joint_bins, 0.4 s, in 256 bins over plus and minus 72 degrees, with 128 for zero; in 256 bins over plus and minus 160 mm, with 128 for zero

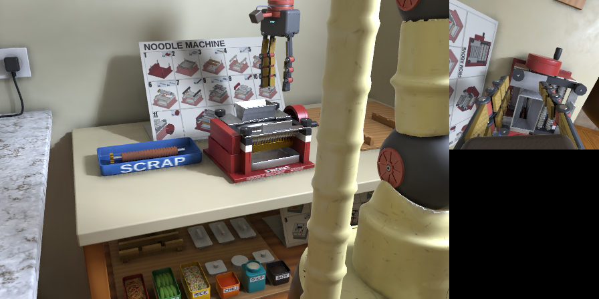R joints 4 7 22 84 0 67 64, 600 -43 186, -1 0 -100, -93 -37 1, 53. Torso joints 120. Camera -359 430 432, 87 -30 -38, -32 -95 0

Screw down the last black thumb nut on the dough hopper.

127 110 126 140 128 135 74 213 128
